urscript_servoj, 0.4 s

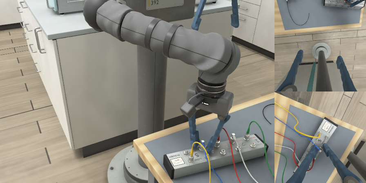R joints 87 25 -96 57 -119 100 60, 681 -220 53, 0 0 -100, -85 -52 0, 20. L joints 113 19 -92 106 -102 109 -142, 416 2 262, 0 0 -100, -24 -97 0, 124. Camera 1103 -607 546, -77 37 -52, 43 90 -1
servoj([1.5213, 0.4395, -1.6710, 1.0004, -2.0806, 1.7379, 1.0499]) # right
rq_move(213) # right
servoj([1.9736, 0.3374, -1.6036, 1.8579, -1.7855, 1.8958, -2.4788]) # left
rq_move(0) # left

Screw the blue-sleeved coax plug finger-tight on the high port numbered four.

servoj([1.5407, 0.4378, -1.7133, 0.9992, -2.0351, 1.7108, 0.6170]) # right
